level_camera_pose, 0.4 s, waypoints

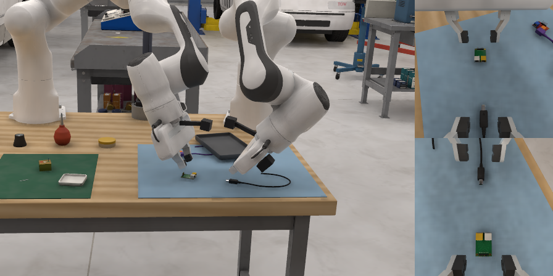R -35 516 1430, 44 89 -12, -27 0 -96, 40. L 96 515 1399, -65 73 20, 29 0 96, 32. Camera 1425, 1 30 95, 100 -4 0
R491629607544589488473500404040 L524629600435573520529500596032

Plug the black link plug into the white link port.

R491637608544589488473500404040 L524636600435573520529500596032
